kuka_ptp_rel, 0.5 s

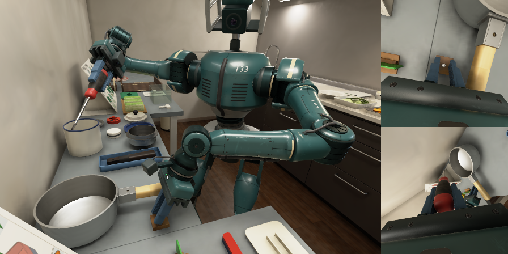R joints 99 79 -69 130 79 -64 -42, 464 -253 1150, 78 29 -55, -57 0 -82, 29. L joints 77 23 -83 87 -111 67 22, 555 10 880, 31 -30 -90, -68 -73 0, 21. Torso joints 357. Base. Camera 859 244 1280, -82 -41 -40, -47 88 3

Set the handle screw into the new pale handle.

R: GRIP(1.2)
L: PTP_REL {A1 -0.04, A2 -0.06, A3 -0.02, A4 -0.03, A5 -0.05, A6 -0.02, A7 0.04}
L: GRIP(0.0)
